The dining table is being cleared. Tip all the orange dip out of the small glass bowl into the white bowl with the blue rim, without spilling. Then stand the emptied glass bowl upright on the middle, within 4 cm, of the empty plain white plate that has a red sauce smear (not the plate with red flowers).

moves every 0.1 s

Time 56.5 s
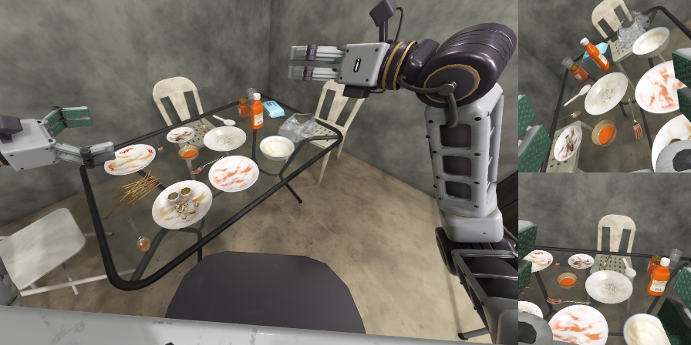C547 R523524355434518573575521562112e613595283 L401556341562526575567534433112e382620238

R501499499 L501498499
L502503505499499501500
L504511514497498503500
L507520525494496505500
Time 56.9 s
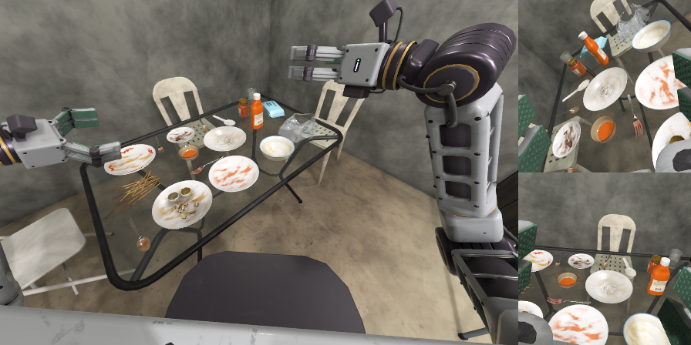C547 R523524355434518573575521562112e613595283 L402560346559530575567533434112e380620238

L509526534492495506460
L511531538492494507460
L511533540492494508460
R501498498 L511534539491494508460
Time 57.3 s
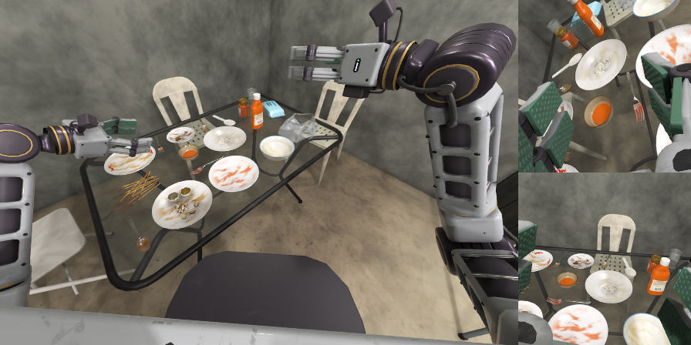C547 R523524355434518573575521562112e613595283 L407574363549546574569532435063e374614242

L510535538491493508460
L510536538491493508478
L511536538491493508500
L510536537491493508500
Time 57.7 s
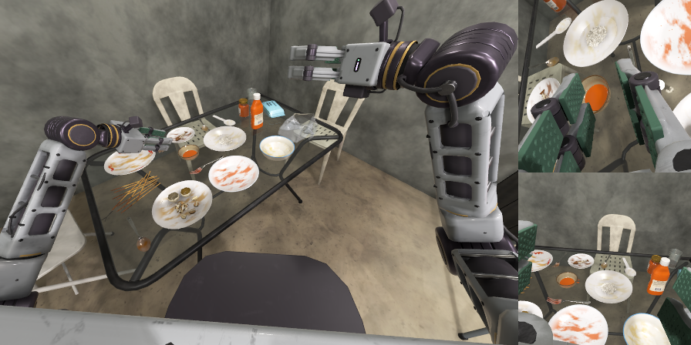C547 R523524354435518573575521562112e613595283 L411591380536561570571531437032e369607253

L510537536491494508500
L509539535490494509500
L509539534490493509500
L508539532490493509500
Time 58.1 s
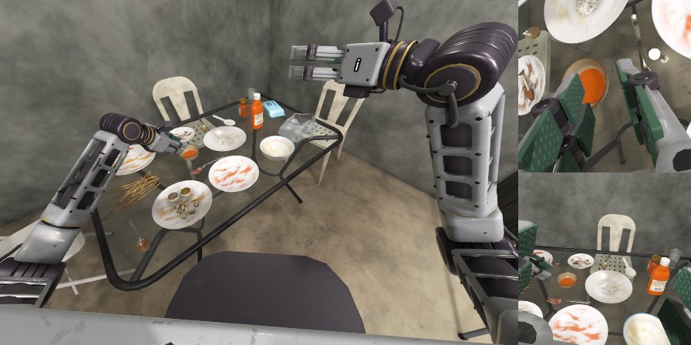C547 R523524354435518573575521562112e613594283 L414609396521575562573530439032e373604269

L508540531491493509500
L506535526492494508500
L505526518493495506500
L503514510496497504500
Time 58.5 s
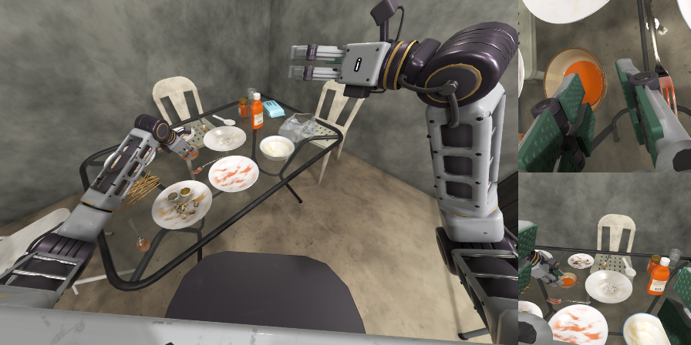C547 R523524354434518573575521562112e613594283 L416623406508584554575530441032e382604282

L502505503
hold
hold
hold
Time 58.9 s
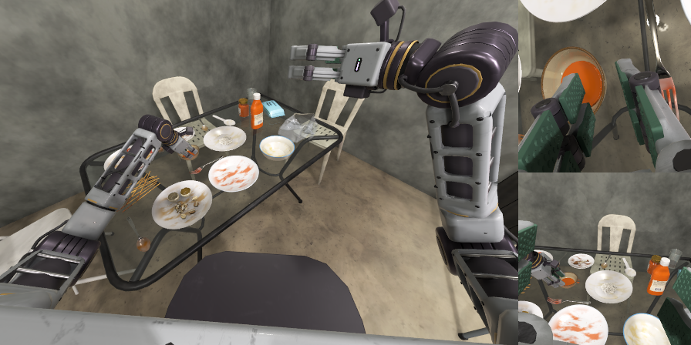C547 R523524354434518573575521562112e613594283 L416624406507584554575531441032e383605283

hold
hold
L500497499
hold
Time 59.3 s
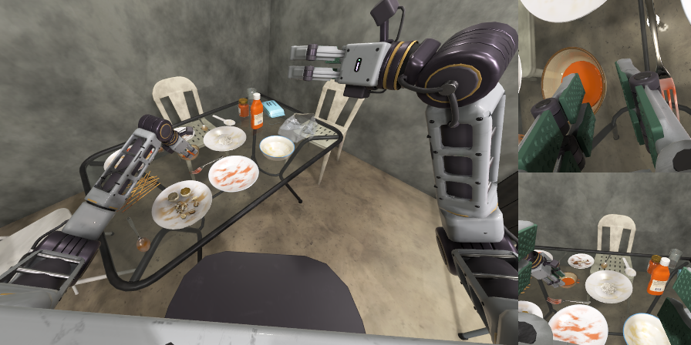C547 R523524354434518573575521562112e613594283 L416624406507584554575531441032e383605283

hold
hold
L499507505500499500500
L498516511
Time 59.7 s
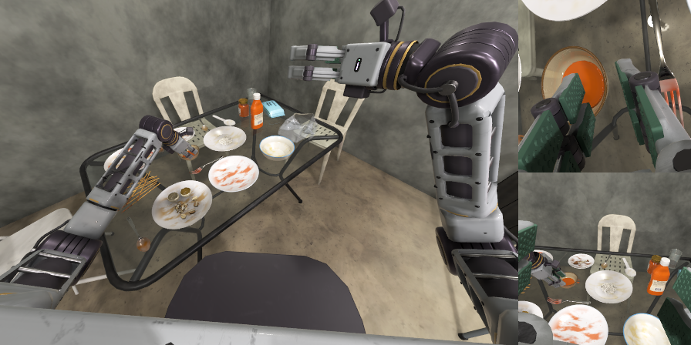C547 R523524354434518573575521562112e613595283 L416626408507584553575531442032e384605284

L500521515
L500521515501499499500e510501509
L501518512
L501514509
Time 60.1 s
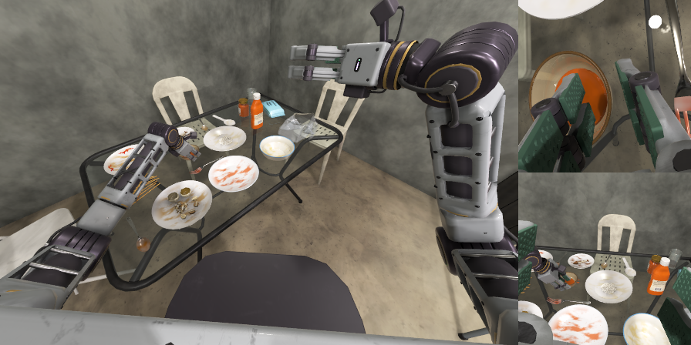C547 R523524354434518573575521562112e613594283 L416635414507584554576530443032e388605286

L501511507
L501509505
L502504503
L501500500
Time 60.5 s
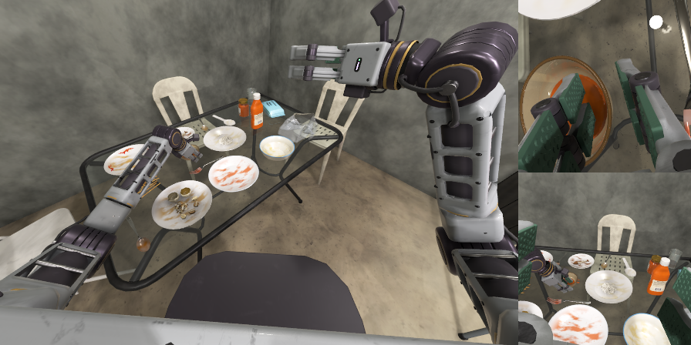C547 R523524354434518573575521562112e613594283 L416639417507584554576530443032e390606288

L500498499
L499498499500500501468
L500498499
hold
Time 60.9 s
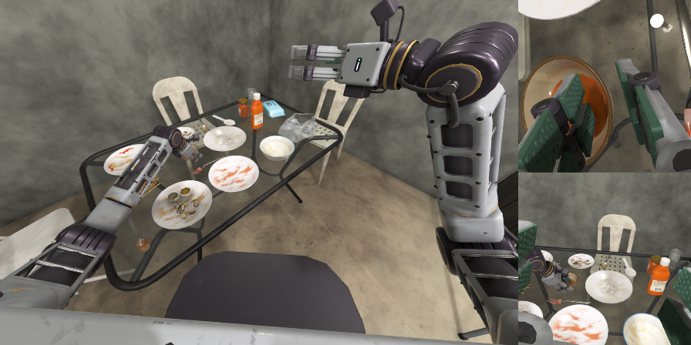C547 R523524354434518573575521562112e613594283 L416639417506584554576531443032e390606288

hold
hold
hold
hold
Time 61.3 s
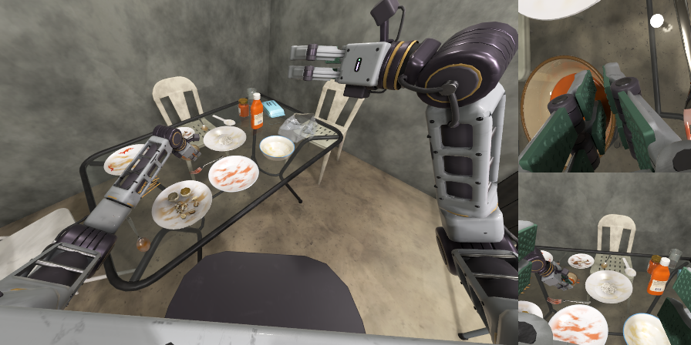C547 R523524354434518573575521562112e613594283 L416639417506584554576531443011e390606288

hold
hold
hold
hold
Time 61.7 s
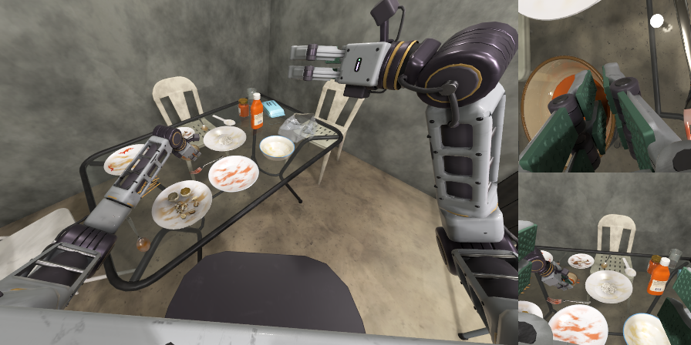C547 R523524354434518573575521562112e613594283 L416639417506584554576531443010e390606288

hold
hold
L500491499
L501483499
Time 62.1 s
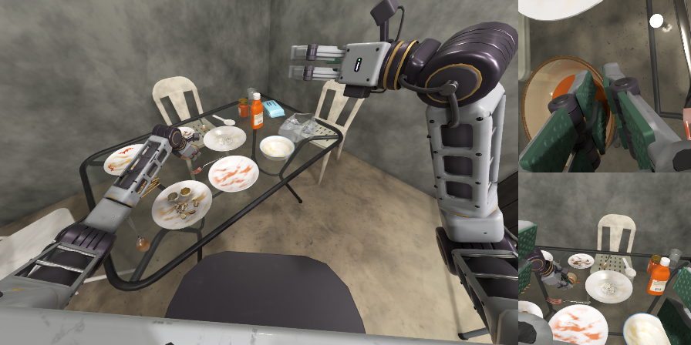C547 R523524354434518573575521562112e613594283 L416637417506584554576531443010e390606288

L505472499500501500500
L512466498500502500500
L525464497500504500500e504491512
L538469495500505500500e509493514
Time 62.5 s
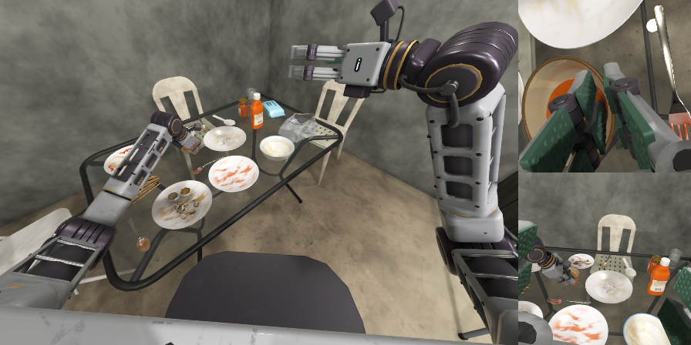C547 R523524354434518573575521562112e613594283 L424624416509584553574530439010e390603291

L548475495500507500500e516497514
L553483494500508500500e520499514
L555489494500508500500e522500514
L556493494500508499500e524501513
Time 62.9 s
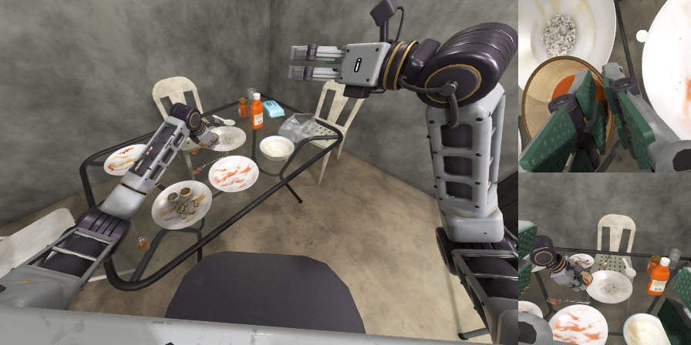C547 R523524354434518573575521562112e613594283 L446619414515585551566530431010e397603296

L556495494500507499500e525501513
L555497494500507500500e526500512
L555498494500507500500e528500512
L555498494500507499500e529499512
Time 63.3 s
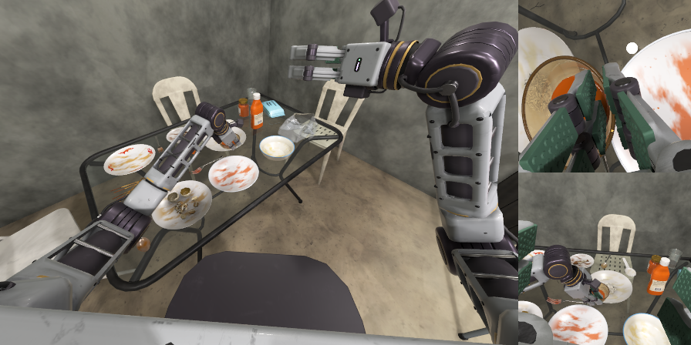C547 R523524354434518573575521562112e613594283 L468618412520585549560529425010e408603301

L555497493500507499500e530498511
L555497493500507499500e531496511
L555497494500507500500e532494511
L555497494500507500500e533493510
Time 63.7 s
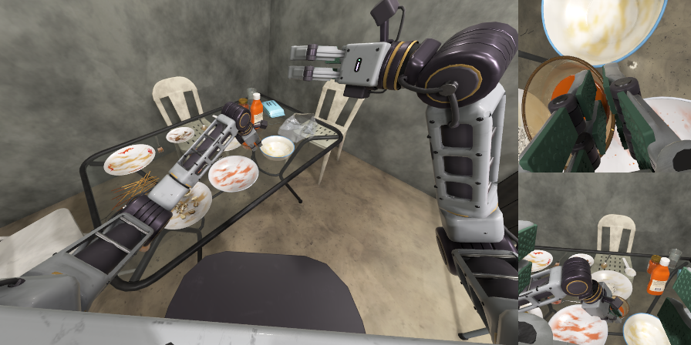C547 R523524354434518573575521562112e613594283 L495618410526585545551528418010e421602306

L555497493501506499500e533493509
L554498493501506499500e533491509
L553498494500506500500
L551497494500506500500
